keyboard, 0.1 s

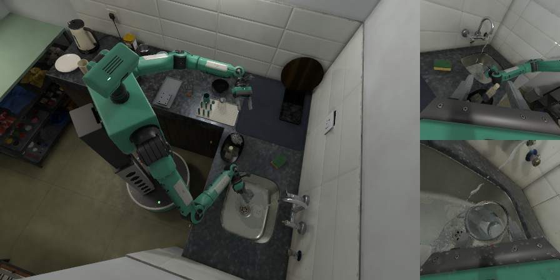R 287 1369 238, 52 40 -76, -26 -77 -58, 59. L 244 1049 702, 17 35 -92, -91 -30 -28, 69. Base. Camera 2223, 3 91 42, 100 -4 0

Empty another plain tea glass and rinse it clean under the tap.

R> a4 w3 i4 e3 j4 x10
